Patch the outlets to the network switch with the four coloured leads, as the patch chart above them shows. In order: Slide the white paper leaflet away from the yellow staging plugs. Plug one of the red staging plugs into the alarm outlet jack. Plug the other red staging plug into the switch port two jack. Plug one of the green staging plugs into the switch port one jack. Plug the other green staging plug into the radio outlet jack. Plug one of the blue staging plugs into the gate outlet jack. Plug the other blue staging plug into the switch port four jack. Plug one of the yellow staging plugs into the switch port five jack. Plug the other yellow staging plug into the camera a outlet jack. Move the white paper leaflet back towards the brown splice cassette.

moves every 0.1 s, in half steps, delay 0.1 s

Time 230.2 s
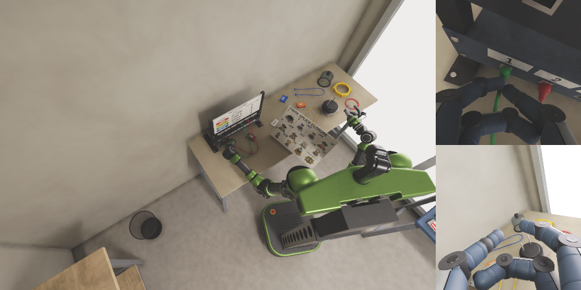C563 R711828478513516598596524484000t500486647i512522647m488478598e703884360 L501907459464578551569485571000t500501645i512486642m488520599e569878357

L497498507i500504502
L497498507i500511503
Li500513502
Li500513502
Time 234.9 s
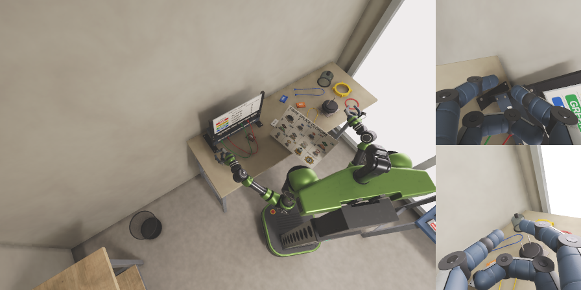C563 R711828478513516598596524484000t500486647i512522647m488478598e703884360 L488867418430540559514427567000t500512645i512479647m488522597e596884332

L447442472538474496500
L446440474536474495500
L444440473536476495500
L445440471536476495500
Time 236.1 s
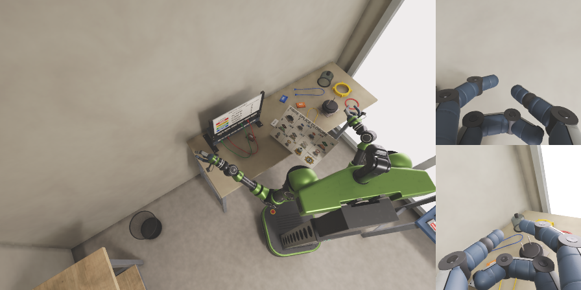C563 R711828478513516598596524484000t500486647i512522647m488478598e703884360 L457835403411513544487401503000t500512645i512479647m488522597e578883341

L442438477538482490500
L439436479538484490500
L437436483539484488500
L435438488539484488500
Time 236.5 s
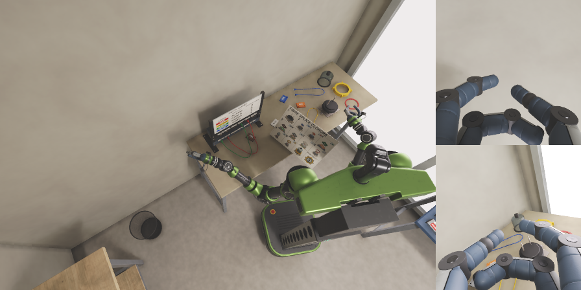C563 R711828478513515598596524484000t500486647i512522647m488478598e703884360 L446824400408509537482404478000t500512645i512479647m488522597e568880347

L434438495540486486500
L433438501538486485500
L430440506539488483500
L429442514536490480500
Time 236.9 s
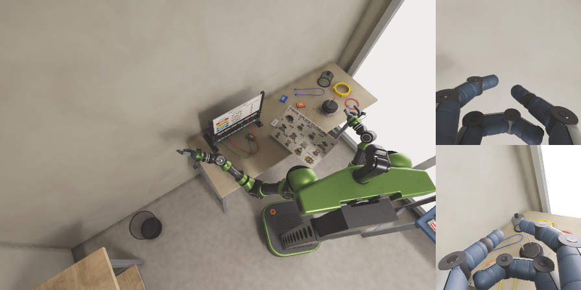C563 R711828478513515598596524484000t500486647i512522647m488478598e703884360 L433813399405509531477415454000t500512645i512479647m488522597e554874355

L426444520535490477500
L428444525535490474500
L429448528533492474500
L435452529528492474500
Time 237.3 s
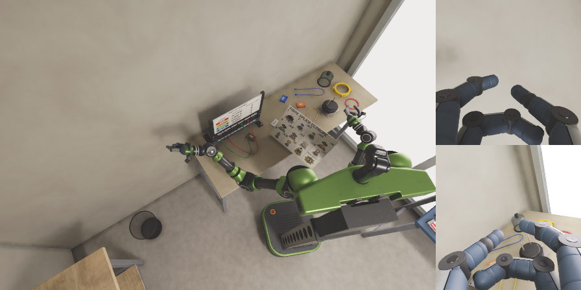C563 R711828478513515598596524484000t500486647i512522647m488478598e703884360 L419804403405516528469431435000t500512645i512479647m488522597e539862364

L443460526524494474500
L459468520519496480500
L474478512511496486500
L488486506
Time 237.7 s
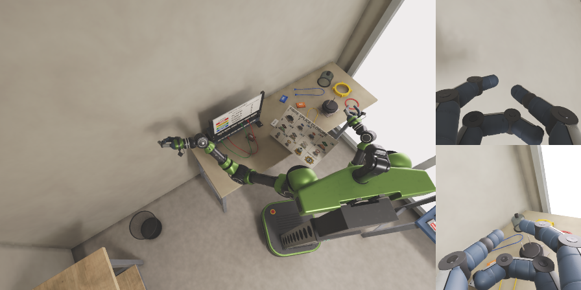C563 R711828478513515598596524484000t500486647i512522647m488478598e703884360 L409798408407525528463446425000t500512645i512479647m488522597e527848371

hold
L503496499
hold
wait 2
L504498497502500501500
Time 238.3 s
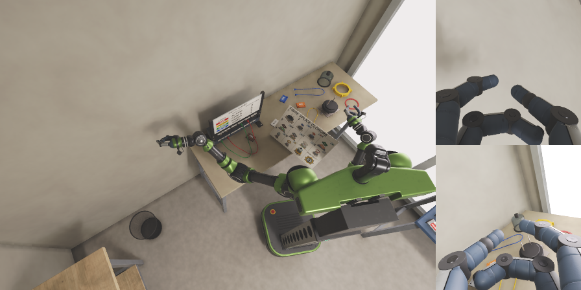C563 R711828478513515598596524484000t500486647i512522647m488478598e703884360 L408797408408527527462448424000t500512645i512479647m488522597e525845373

L504496497
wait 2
B500496501
B499485505
B498470511
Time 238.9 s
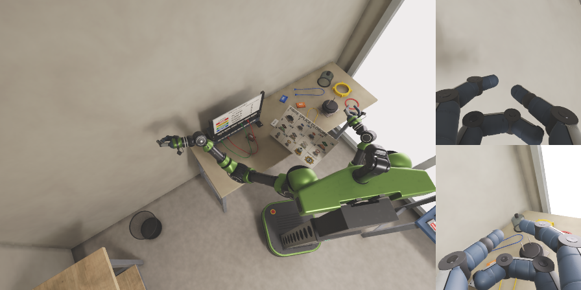C563 R711828478512515598596524484000t500486647i512522647m488478598e704884360 L408797408408527527462448423000t500512645i512479647m488522597e525845373

B497457516
B496447519
L514490498 B496443521
B497445520
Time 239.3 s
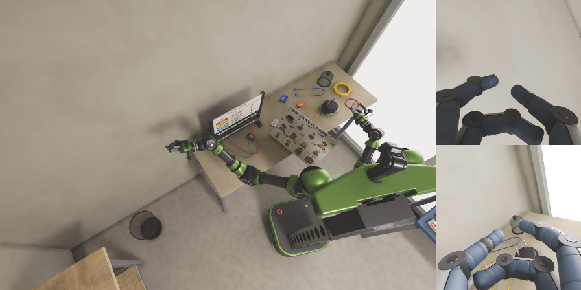C563 R724828482508516599596524489000t500486647i512522647m488478598e719884364 L425796398406526522467448421000t500512645i512479647m488522597e540845369

B497452518
B498463514
B499478509
B500491504
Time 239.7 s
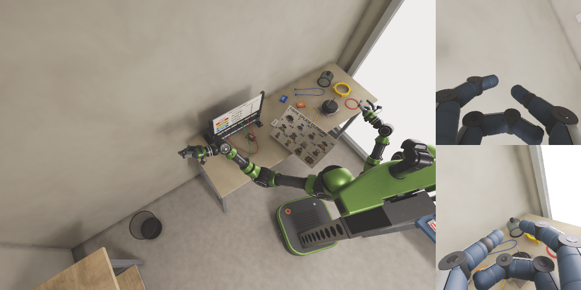C563 R735829488503516599597525493000t500486647i512522647m488478598e738884370 L441796389405526518470448420000t500512645i512479647m488522597e559845365

B503491504
B507480509
B512465515
B515453519
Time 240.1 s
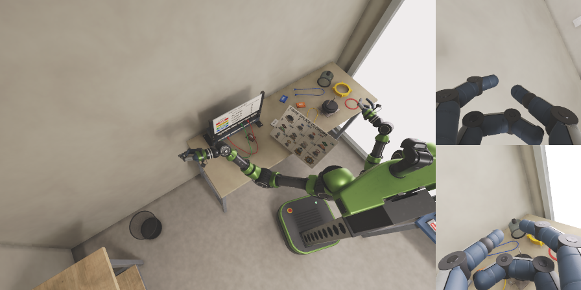C563 R734827491500515599597523496000t500486647i512522647m488478598e742884374 L442799385405527516472449419000t500512645i512479647m488522597e564845365

B518445522
B519443524
B520444524
B518449522
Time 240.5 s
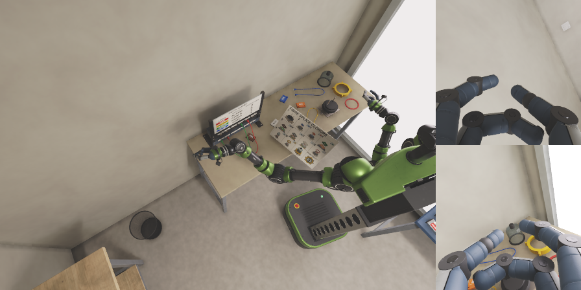C563 R748829510494516599597525502000t500486647i512522647m488478598e759883390 L464795385404526509478448418000t500512645i512479647m488522597e581845370

B515457519
B511468514
B507481509
B503492504
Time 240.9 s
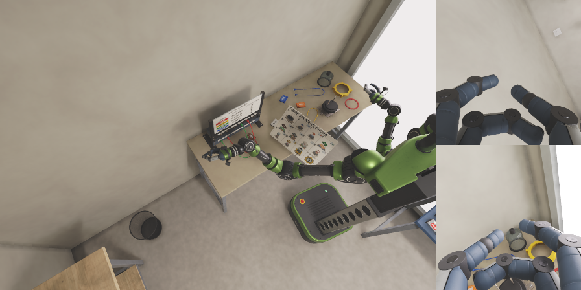C563 R753829523489516598597525507000t500486647i512522647m488478598e772884405 L476796383404526504482448417000t500512645i512479647m488522597e596845375

B505492504
B512483507
B520471513
B526460517
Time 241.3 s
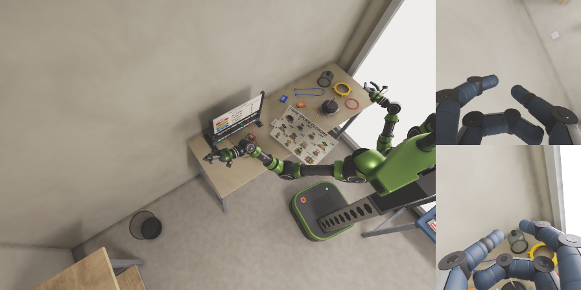C563 R751827526487515598597524509000t500486647i512522647m488478598e775884411 L476798380404527503483449416000t500512645i512479647m488522597e599845378

B531452520
B535449521
B535449522
B534451522
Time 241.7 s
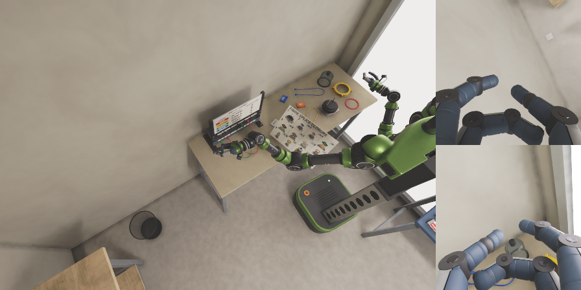C563 R756829548482516597596525514000t500486647i512522647m488478598e784884433 L490796389404526497488448416000t500512645i512479647m488522597e611845390

B530456520
B526463517
B519472513
B512482508
